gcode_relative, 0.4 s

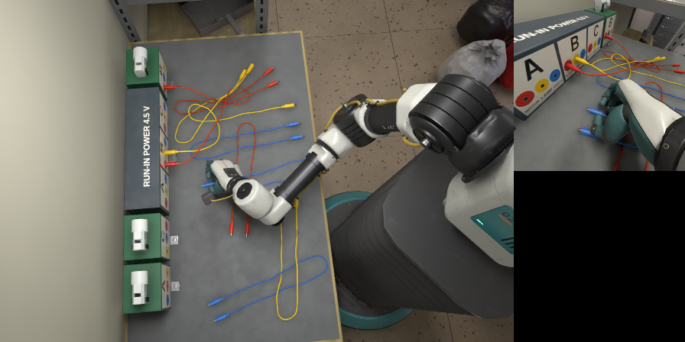R 297 -510 8, 39 -25 -88, -53 -85 0, 8, tips 17 30 106, 18 64 108, 7 43 74, -10 40 66, -22 40 59. Base. Camera 404 -213 1094, -20 -20 -96, -71 70 0

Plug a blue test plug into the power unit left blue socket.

G91 G1 X1.8 Y-1.5 Z-10.7 A0.0 B-0.3 C0.2 S8.1
